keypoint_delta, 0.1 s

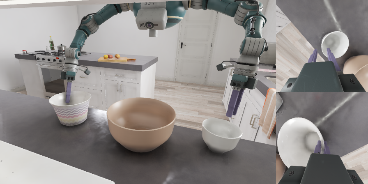R -337 314 695, -7 92 -39, -47 31 83, 7. L 344 264 500, -11 99 -10, -76 -15 -63, 33. Camera 391, 1 36 93, 100 -2 0

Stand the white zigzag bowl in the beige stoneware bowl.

R500487501496502505502498494 L500500500
